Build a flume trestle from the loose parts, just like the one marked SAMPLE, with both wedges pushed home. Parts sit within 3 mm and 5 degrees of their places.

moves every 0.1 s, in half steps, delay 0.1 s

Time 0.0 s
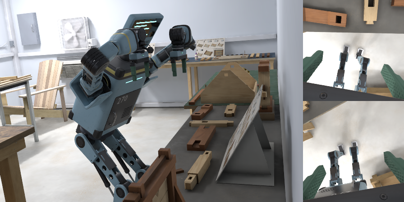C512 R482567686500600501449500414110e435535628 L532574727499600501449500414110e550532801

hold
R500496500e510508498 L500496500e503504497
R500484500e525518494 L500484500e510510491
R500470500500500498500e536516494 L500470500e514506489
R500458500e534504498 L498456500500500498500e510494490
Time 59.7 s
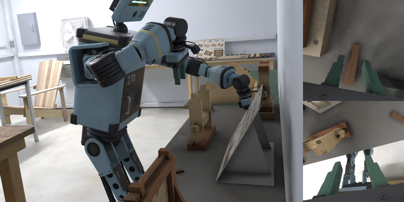C512 R525559588504596527454526415044e461534535 L621641691523597492468500405034e554568746

hold
hold
hold
L500502500500500500478
hold
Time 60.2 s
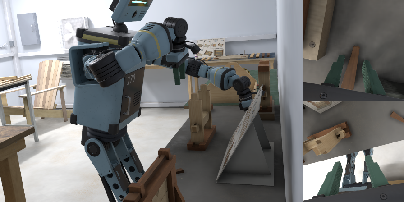C512 R525559588504596527454526415044e461534535 L621642691523597492468500405034e554568745

hold
hold
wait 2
L500492500
L500474500
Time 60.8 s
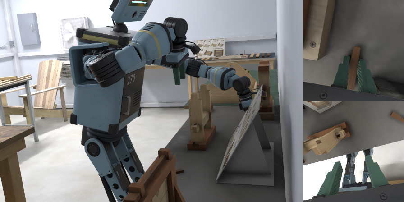C512 R525559588504596527454526415044e461534535 L621642691523597492468500405017e554568745

L500456500
L498452500
L500464500
hold
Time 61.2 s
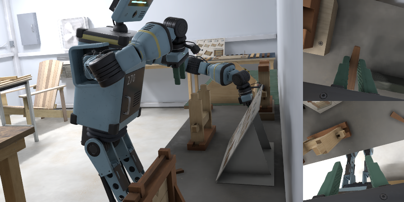C512 R524559588504596527454526415044e461534535 L621632691524597492468500405017e555564748

hold
hold
hold
R518500523499500496494 L493478495486496503500e499488521
R538500549498498490500 L485454487473490506500
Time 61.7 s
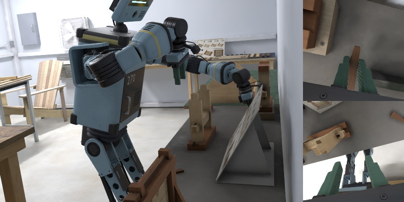C512 R525559588504596527454526415043e463534536 L621632691523597491468499405017e555563750

R556500575493496485500e568488528 L472428476460482513500
R571502593492496483500e587484540 L455416463450478522500
R576500599492496481500 L448408452447474529500
R576500599492498481500 L442414446447472537500
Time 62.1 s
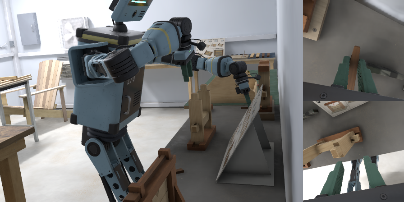C512 R538559606514596522459526412038e480532544 L614615685516592463484466407017e552562761

R576498599492498481500 L441414440450472542500
R577500601492496481500 L437420441453472546500
R577500601490496482500 L439426440456472549500e491510514
R577498601490498482500 L439430440457472553500
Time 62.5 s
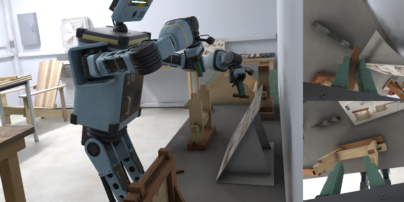C512 R553560625524596517464525410038e495529556 L603599673502578438515438423017e550563764

R576498599490498482500 L441432440457472555500
R573498594490496482500 L442438444461474554500
R559500577493498485500 L452452453466478547500
R542500556495498489500 L465464465474482537500
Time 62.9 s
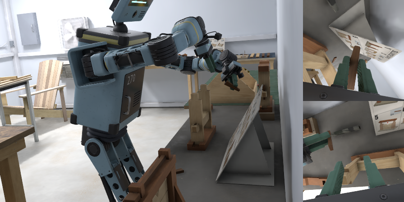C512 R570559649537592509470521407038e512525581 L588583659491551414560434455017e547569767

R523498528 L481482480485490522500
R508498506 L494494493
R502500498500500498500
hold
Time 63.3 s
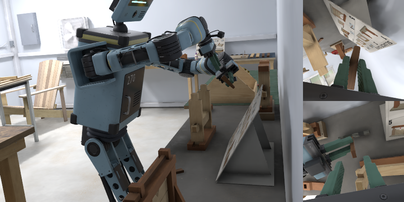C512 R574559655541591508472521406038e514525585 L585579655491541409571439466017e546571767

R502504500
R514520499502500498500
R526538498502498498500
R529546500502498498500
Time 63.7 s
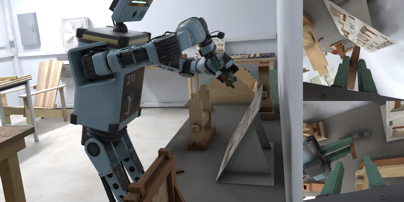C512 R576562654542590508472521406038e514527585 L585580656491541409571439465017e546571767

R523544503
R517538504
R513528503
R507514503
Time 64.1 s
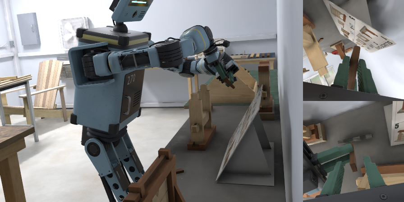C512 R581571655543590509473522406038e515532586 L585580655491541409571439465017e546571767

hold
R500500500
R500500500500500500462
hold
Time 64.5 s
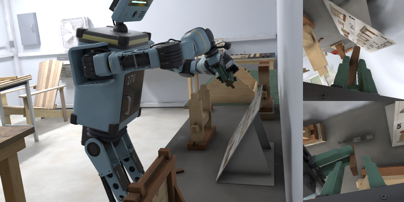C512 R582572655543590509473522406038e515532586 L585580655491541409571439465017e546571767

hold
hold
hold
hold
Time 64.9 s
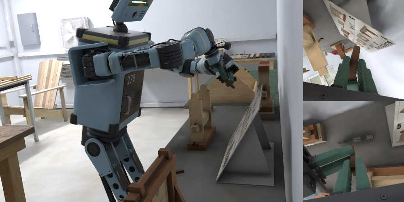C512 R582572655543590509473522406009e515532586 L585580655491541409571439465017e546571767

hold
hold
L500500500500500500520
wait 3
R498504492 L501494512
